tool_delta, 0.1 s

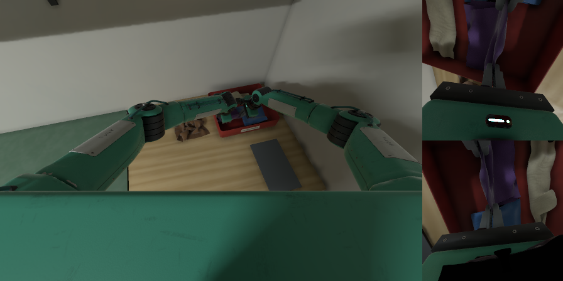R 174 751 603, -29 93 23, -23 -30 93, 4. L 65 752 575, -3 95 30, 23 30 -93, 4. Base. Head 0 60. Camera 815, 0 87 50, 100 0 0

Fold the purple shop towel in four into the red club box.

R498495503501500500499 L500505503499499499498 B500500500 E500500
